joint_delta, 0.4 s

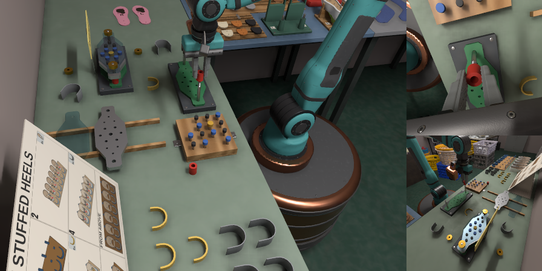R joints -6 -19 124 0 75 92, 447 39 896, 0 0 -100, 100 6 0, 21. Camera 650 865 1512, -19 -67 -72, -98 20 7

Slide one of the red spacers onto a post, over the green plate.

R499503513500484501494
